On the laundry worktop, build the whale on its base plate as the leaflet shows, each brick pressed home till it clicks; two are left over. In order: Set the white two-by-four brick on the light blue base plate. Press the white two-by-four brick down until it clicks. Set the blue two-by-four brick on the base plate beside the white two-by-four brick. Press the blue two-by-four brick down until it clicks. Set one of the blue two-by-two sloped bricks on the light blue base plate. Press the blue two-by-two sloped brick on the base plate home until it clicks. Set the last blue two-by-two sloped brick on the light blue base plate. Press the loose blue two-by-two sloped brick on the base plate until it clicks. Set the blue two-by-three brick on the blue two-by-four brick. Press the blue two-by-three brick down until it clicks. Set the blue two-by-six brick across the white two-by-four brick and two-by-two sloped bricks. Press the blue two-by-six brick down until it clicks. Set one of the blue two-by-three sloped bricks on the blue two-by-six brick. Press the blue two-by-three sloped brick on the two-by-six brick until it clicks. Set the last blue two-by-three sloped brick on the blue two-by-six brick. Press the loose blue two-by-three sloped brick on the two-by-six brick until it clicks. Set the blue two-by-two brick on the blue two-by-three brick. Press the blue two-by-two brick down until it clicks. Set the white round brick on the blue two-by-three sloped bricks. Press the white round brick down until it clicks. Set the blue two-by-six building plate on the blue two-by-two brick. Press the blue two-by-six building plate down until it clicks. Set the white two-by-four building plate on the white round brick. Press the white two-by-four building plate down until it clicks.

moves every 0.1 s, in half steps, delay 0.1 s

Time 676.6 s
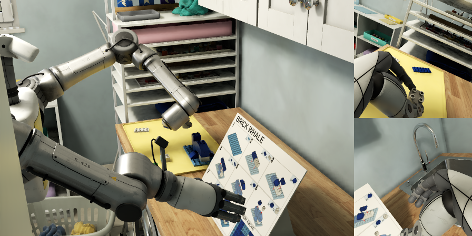C521 R521637476553557562576500435049t513518634i525583635m507584636r489584631e401568439 L504669669556557560573500431014t515470634i516428635m507452567r489453560e450590664

L545500417499510499500t501483495e531500412
L539502427500508500500t501483495
L527510449500506500500t501483495
L514518472t501484495
L504516490t501484495
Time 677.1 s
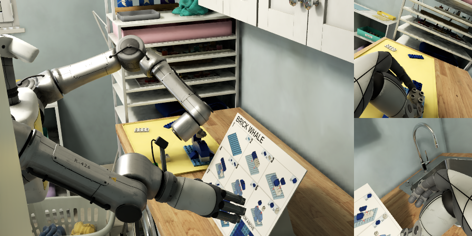C521 R521637475553557562576500435049t513518634i525583635m507584636r489584631e401568439 L514670650560557556568500427014t515470634i516428635m507452567r489453560e456592649

Lt501483495
L496502502t501483496
Lt501483496
Lt501483496
Lt501483495
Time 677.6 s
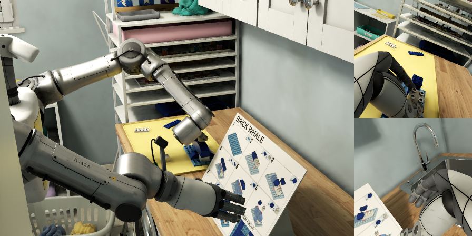C521 R521636476553557562576500435049t513518634i525583635m507584636r489584631e401568439 L515673649560557556568500427014t515470634i516428635m507452567r489453560e457594647

Lt501483495
Lt501483495
Lt500483495
L497496503t500484495
Lt500484495
Lt500483495
Lt500483495
Lt500483495
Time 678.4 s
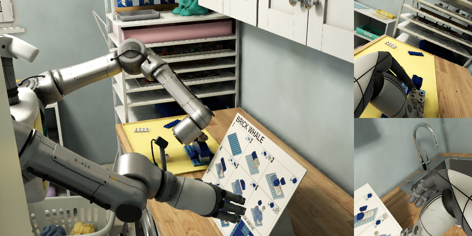C521 R521637476553557562576500435049t513518634i525583635m507584636r489584631e401568439 L515672649560557555568500426014t515470634i516428635m507452567r489453560e456594647

L496502502t500483495
L494506503t500483495
L496508504t500483495
L496506504t500483495
L496504504t500483495i503517495
L496504504t500483495
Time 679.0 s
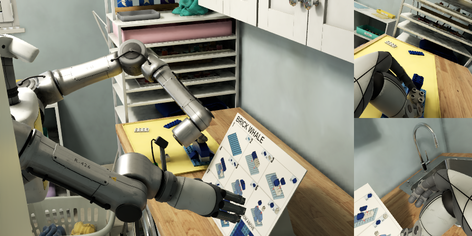C521 R521637476553557562576500435049t513518634i525583635m507584636r489584631e401568439 L515674650560558556568500426014t515470634i516428635m507452567r489453560e457595648

Lt500483495
Lt500484496
Lt500483496
Lt500483495
Lt500483495
Lt500491498i501508498
Lt500501500i500501500
Li500499500
Lt500501500
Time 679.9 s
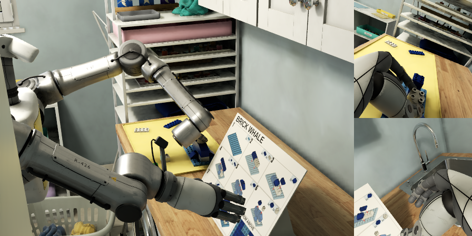C521 R521637476553557562576500435049t513518634i525583635m507584636r489584631e401568439 L515675650560557556568500426017t515472634i516427635m507452567r489453560e457595648

Li500499500
Lt500501500i500499500
Lt499504500i500495500m500500501
Lt499507500i500494500m500501506r500502505
Lt499505500m500502508
Lm500502508r500501506
Li500499500m500500507r500501506
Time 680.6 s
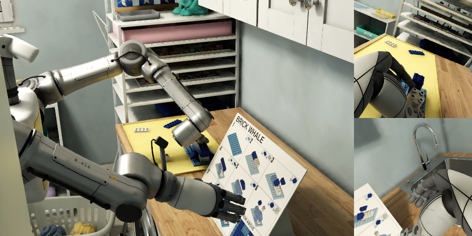C521 R521637476553557562576500435049t513518634i525583635m507584636r489584631e401568439 L515675650560557556568500426026t514479634i516421635m507453574r489455565e457595648

Lr500501505
Lr500502504
Lm500500501r500501502
L496486502m500500501
L494470503499500499500
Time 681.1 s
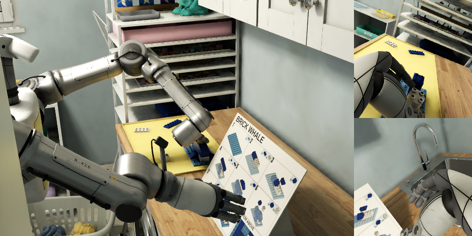C521 R521637476553557562576500435049t513518634i525583635m507584636r489584631e401568439 L515674650560557556568500426026t514479634i516420635m507453580r489457571e457595648

L489466512494500495500
L477476525488500489500
L473492530487500488500
L479510527490498491500
L488518516494498495500
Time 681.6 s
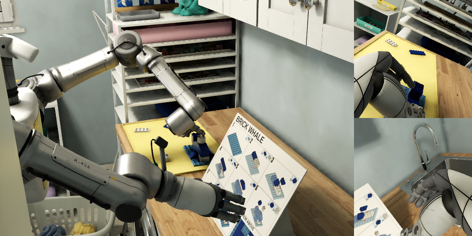C521 R521636476553557562576500435049t513518634i525583635m507584636r489584631e401568439 L511669654564557551567490427026t514479634i516420635m507453580r489457571e453589656

L496520504
L497516500
L497518500
L496522502
L496528502
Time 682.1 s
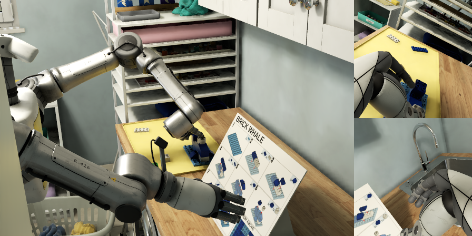C521 R520636475553557562576500435049t513518634i525583635m507584636r489584631e402568439 L510673655566556551568486428025t514477634i516420635m507453580r489457571e453591658

L497530503
hold
L499522501t500502501
L499510501
L497498503
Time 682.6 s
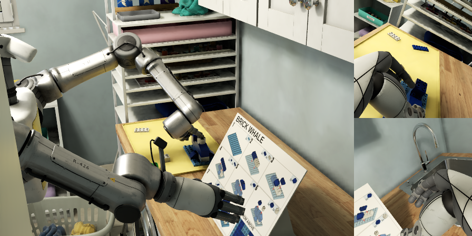C521 R520637475553557562576500435049t513518634i525583635m507584636r489584631e402568439 L510673655567555550568484428025t514477633i516420635m507453580r489457571e453591659

L497486503
L489474498
L471464493t500502501
L467470492t500500501
L480486498t500499500
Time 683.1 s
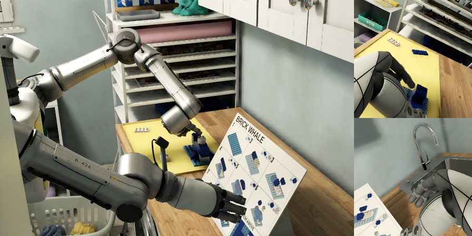C521 R521636476553557562576500435049t513518634i525583635m507584636r489584631e401568439 L506667654565557550567487427028t513480635i516420635m507453580r489457571e450586659

hold
L500500503
hold
hold
hold
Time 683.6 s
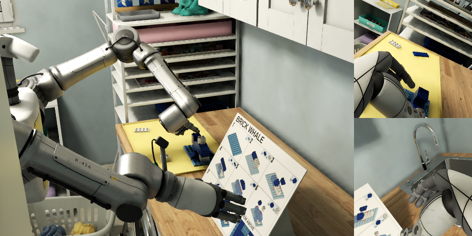C521 R521637476553557562576500435049t513518634i525583635m507584636r489584631e401568439 L506667654565557550568488427026t514479635i516420635m507453580r489457571e450586659

L496498499
hold
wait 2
Lt500501500i500498501
Lt499507501i500490502
Lt497518501i499479501
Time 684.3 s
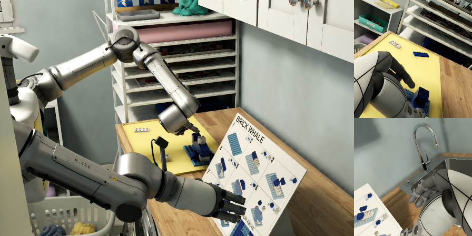C521 R521637476553557562576500435049t513518634i525583635m507584636r489584631e401568439 L506667654565557551568488427027t514479635i516418636m507453580r489457571e450586659

Lt496527499i500474498
Lt496525498i500478497
hold
hold
hold
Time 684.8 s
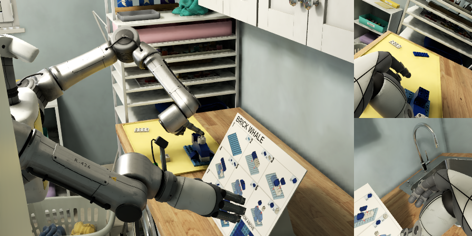C521 R521637476553557562576500435049t513518634i525583635m507584636r489584631e401568439 L506667654565557550568488427071t509508633i516388634m507453580r489457571e450586659

hold
hold
L493502520499500501500t501493501i500503501
L488506540t501490501i500507501
L483510563497498506500t502487501i500510501
L480514579496498507500t502488500i500511500
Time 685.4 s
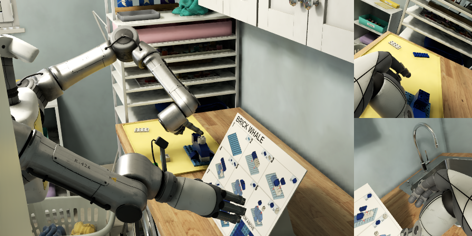C521 R521637476553557562576500435049t513518634i525583635m507584636r489584631e401568439 L504668659564558550568488427063t510502634i516393635m507453580r489457571e448585665

L476518592496498510500t502489497i500510500e470498557
L474518598495498512500t502489493i500510497
L474518600494496513500t502490490i500510493
L473518602492496515500t502490491i500510490
L474518603492496515500t501496495i500510491
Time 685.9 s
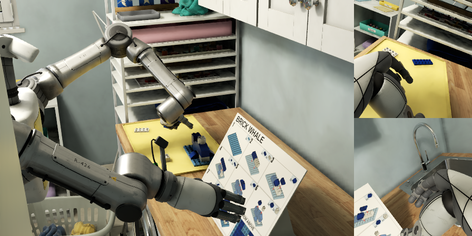C521 R521637476553557562576500435049t513518634i525583635m507584636r489584631e401568439 L498674684556567549571492430036t514484626i516411631m507453580r489457571e438586682

L475518602494496513500i500505495
L475518602494498513500t500500499i500505498
L474518600494498513500
L473518602494498513500t500498500
L474518600495498512500t500497500
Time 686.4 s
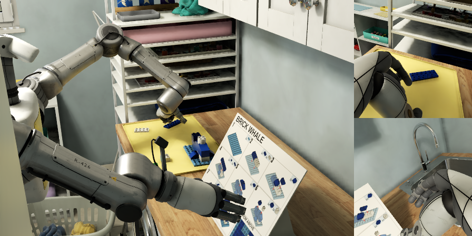C521 R521637476553557562576500435049t513518634i525583635m507584636r489584631e401568438 L492679711546577545573497432029t514481622i517420624m507453580r489457571e426589696

L476516592496498510500t500499500i500502499e465528541
L479514580496498507500t500496500i501506499m500500498r500500498
L483510563496498504500t500499500i500499500m499500500r500500501
L489506542i500498500r500500501
L493504520501500501500m500500501
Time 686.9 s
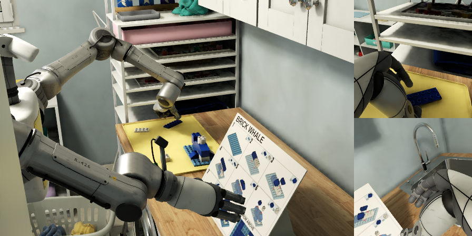C521 R521636476553557562576500435049t513518634i525583635m507584636r489584631e401568438 L487683731539582543574499433023t515478622i517424623m507453579r489457570e419593703

Li500499500
L499498499500500500500
hold
L499500501
L500512508
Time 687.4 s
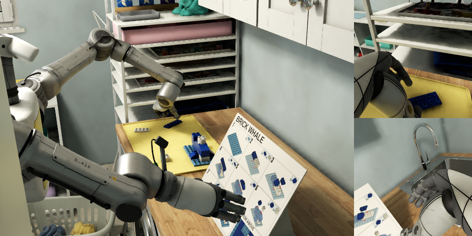C521 R521637476553557562576500435049t513518634i525583635m507584636r489584631e401568438 L486684733538582543574500433026t515478622i517420623m507453580r489457572e419594704

L504528514499498499500
L506538514
L506540511500498500500
L505532507
L500518503
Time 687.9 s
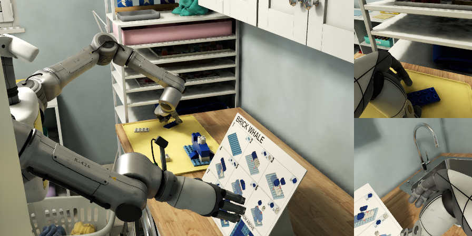C521 R521636476553557562576500435049t513518634i525583635m507584636r489584631e401568439 L488693736538582543575500434026t515478622i517420623m507453580r489457572e423601704

L497506500
hold
hold
hold
hold
hold
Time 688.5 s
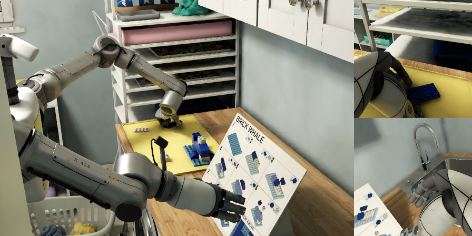C521 R521636476553557562576500435049t513518634i525583635m507584636r489584631e401568439 L488694737538582543575500434026t515478622i517420623m507453580r489457572e423601703

hold
L499500501
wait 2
L499498499
hold
L497498500t500496500i500503500
Lt501493500i500506500
L496498502t502490500i501509500
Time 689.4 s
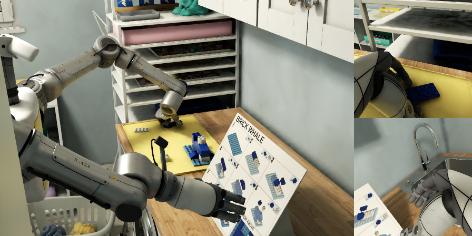C521 R521636476553557562576500435049t513518634i525583635m507584636r489584631e401568438 L488694737538582543575500434023t515477622i517422623m507453580r489457572e423601703

Lt500498500i500501500
Lt500495499i501505499m500500498r500500498
Lt500499500i500502500m500500501r500500499
Lt501496500i501504500m500500501r501500500
Lt500498500i500501500m500500501r500500501
Lt501494498i501506498m500500497r500500498
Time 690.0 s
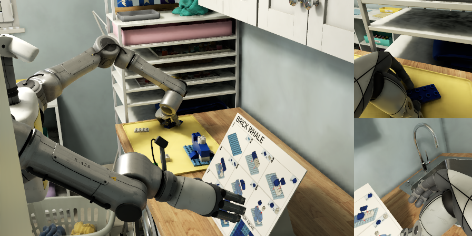C521 R521636476553557562576500435049t513518634i525583635m507584636r489584631e401568438 L488694737538582543575500434013t516469622i518428624m507453580r490457571e423601704

Lt501490497i502510496r500500497
L497494500t501489496i502511495m500500496r500500497
L497482500t501488496i502512495m500500497r500500497
L499468499500502500500t501488496m500500497r500500497
L500454494500504500500t501488497m500500497r500500497
